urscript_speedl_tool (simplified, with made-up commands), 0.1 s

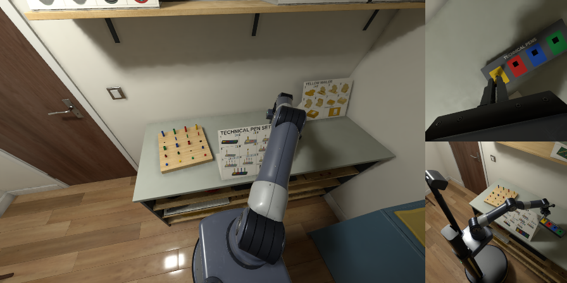R 400 656 719, 5 98 21, 98 0 -21, 7. Base. Head -9 49. Camera 1598, 0 76 65, 100 0 0

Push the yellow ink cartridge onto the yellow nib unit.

speedl(in_tool([-0.003, 0.001, 0.027, 0.00, 0.00, 0.00]), a=5)
rq_move(254)
set_base([0.000, 0.000, 0.00])
set_head([0.00, 0.00])
